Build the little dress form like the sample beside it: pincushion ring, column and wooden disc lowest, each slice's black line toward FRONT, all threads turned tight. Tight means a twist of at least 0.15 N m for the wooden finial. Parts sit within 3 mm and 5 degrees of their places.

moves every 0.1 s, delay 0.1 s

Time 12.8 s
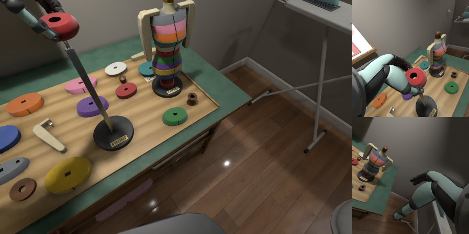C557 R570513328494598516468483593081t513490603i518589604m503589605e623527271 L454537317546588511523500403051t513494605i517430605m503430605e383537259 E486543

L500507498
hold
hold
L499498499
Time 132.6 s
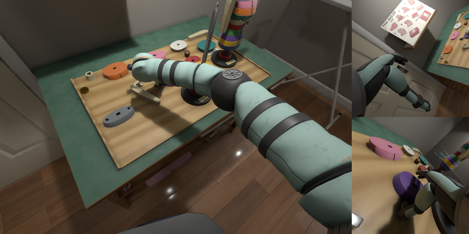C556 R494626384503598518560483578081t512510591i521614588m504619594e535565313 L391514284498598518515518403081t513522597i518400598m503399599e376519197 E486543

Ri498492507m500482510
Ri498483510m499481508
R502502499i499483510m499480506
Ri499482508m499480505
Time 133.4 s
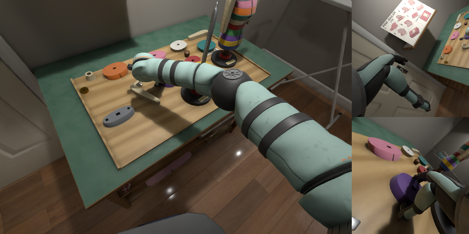C556 R494626385504598519560482578077t513506592i519595601m502596606e535565313 L391514284498598518515518403081t513522597i518400598m503399599e376519197 E486543

Ri500488504
hold
Ri500489504
hold
R500496498e498495500
R500484498
R501466499
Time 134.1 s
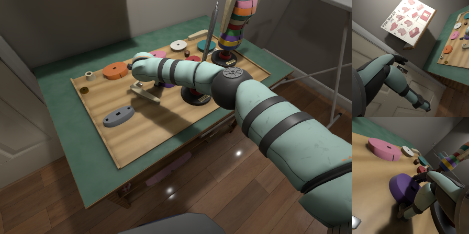C557 R494624384504598519560483578076t514504593i519593602m502593607e535564313 L391514284498598517515518403081t513522597i518400598m503399599e376519197 E486543

R503452498
R504444498
R504439498
R505438499500499500500e509467504
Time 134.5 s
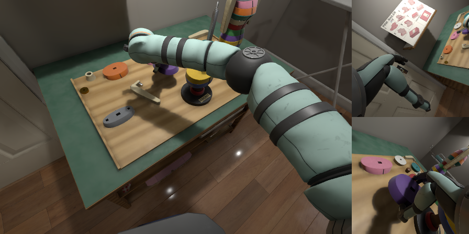C557 R495604384503598519560483578076t514503593i519592603m502592607e541555316 L391514283498598518515518403081t513522597i518400598m503399599e376518197 E486543

R506438499500496500500e512466503
R508437498499490500500e521468501
R510437496499485500500
R513439495500481500500
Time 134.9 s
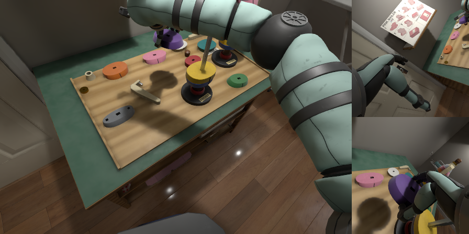C557 R497580384502598519554483583076t514503593i519592603m502592607e549539317 L391513283498598517515518403081t513522597i518400598m503399599e376518197 E486543

R515441494500477501500
R517445493500475501500
R518450493500474500500
R519456492500474500500
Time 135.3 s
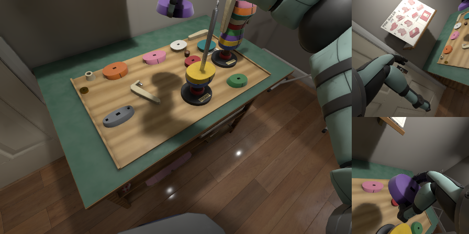C557 R503552381494598518519483597076t514503593i519592603m502592607e564529315 L391513283498598518515518403081t513522597i518400598m503399599e376518197 E486543

R519461491500474500500
R520466489500474500500
R521472488499474501500
R523477487499474501500
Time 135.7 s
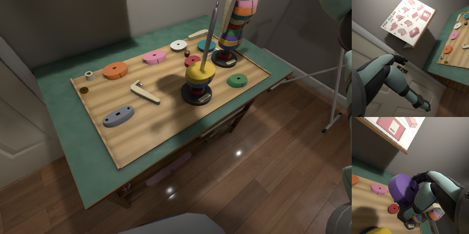C557 R511536377488598515480483596076t514503593i519592603m502592607e578526312 L391513283498598518515518403081t513522597i518400598m503399599e376518197 E486543

R525482487500474500500
R526487485500474500500
R528493482499475500500
R528504481499483500500
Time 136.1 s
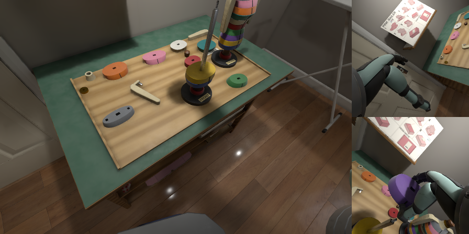C557 R521529370483598509444482581076t515503593i519592603m502592607e589528308 L391513283498598518515518403081t513522597i518400598m503399599e376518197 E486543

R526514481499492500500
R519518486
R509518494
R502513498
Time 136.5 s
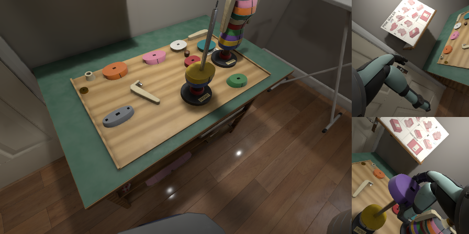C557 R530535364482598507435482574076t515503593i519592603m502592607e600532302 L391513283498598518515518403081t513522597i518400598m503399599e375518197 E486543

hold
hold
hold
hold
